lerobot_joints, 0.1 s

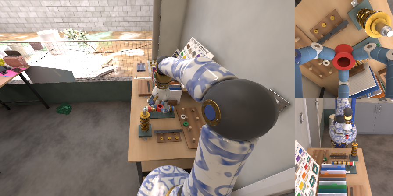R joints 8 8 18 103 -2 69 -14, 455 56 261, 0 1 -100, 91 41 0, 30, tips 0 -24 132, 20 11 132, -19 11 132. Torso joints 504. Base. Camera 23 147 735, 73 -4 -68, -5 -100 0
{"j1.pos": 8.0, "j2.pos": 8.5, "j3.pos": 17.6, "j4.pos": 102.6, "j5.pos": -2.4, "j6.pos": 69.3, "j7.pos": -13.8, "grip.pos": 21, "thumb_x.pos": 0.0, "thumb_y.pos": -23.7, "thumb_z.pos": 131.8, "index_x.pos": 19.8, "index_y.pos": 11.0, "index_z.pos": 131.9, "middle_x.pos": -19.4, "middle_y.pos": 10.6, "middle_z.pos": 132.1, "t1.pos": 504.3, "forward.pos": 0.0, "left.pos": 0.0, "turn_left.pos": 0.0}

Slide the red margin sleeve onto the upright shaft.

{"j1.pos": 2.7, "j2.pos": 12.2, "j3.pos": 20.4, "j4.pos": 97.9, "j5.pos": -4.1, "j6.pos": 70.7, "j7.pos": -8.9, "grip.pos": 10, "thumb_x.pos": 0.0, "thumb_y.pos": -16.8, "thumb_z.pos": 128.1, "index_x.pos": 8.1, "index_y.pos": 4.6, "index_z.pos": 125.0, "middle_x.pos": -7.8, "middle_y.pos": 4.3, "middle_z.pos": 125.1, "t1.pos": 504.3, "forward.pos": 0.0, "left.pos": 0.0, "turn_left.pos": 0.0}
